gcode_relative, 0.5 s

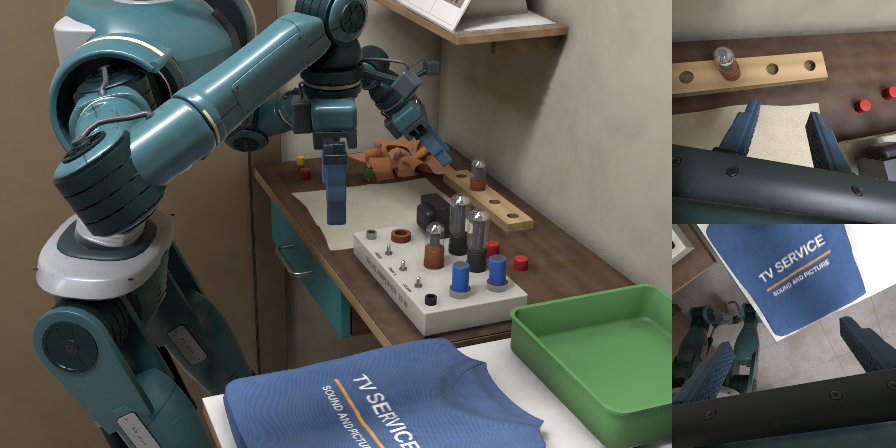R 330 -330 1119, 0 1 -100, 16 -99 -1, 110. L 450 343 926, 64 7 -76, 11 -99 -1, 49. Base. Camera 457 -1409 1567, -10 91 -41, 99 11 -1

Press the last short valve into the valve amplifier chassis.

T2 G91 G1 X40.6 Y75.5 Z-33.1 A-0.3 B0.5 C-0.1 S48.7
